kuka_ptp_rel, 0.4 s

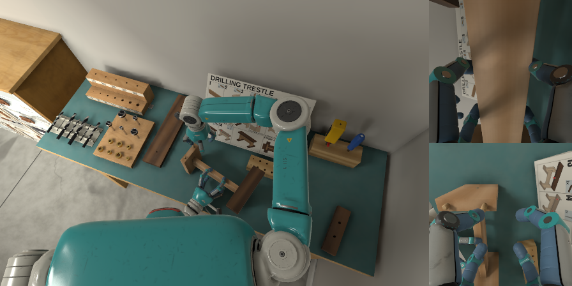R joints 92 35 -90 92 -84 74 -22, 450 -77 182, 0 0 -100, 11 -99 0, 56, tips 0 -35 123, 34 0 123, 0 35 123, -35 0 123. L joints -1 -1 -59 87 -101 -20 145, 340 -128 72, 77 -64 1, -44 -54 -71, 78, tips 0 48 123, 44 0 123, 0 -43 122, -49 0 122. Torso joints 569. Base. Camera 28 -166 1025, 44 4 -90, -4 -100 -7

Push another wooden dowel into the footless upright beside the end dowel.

R: PTP_REL {A1 -0.37, A2 0.05, A3 -0.21, A4 0.06, A5 -0.36, A6 -0.31, A7 -0.02}
R: GRIP(56.5)
L: GRIP(62.6)
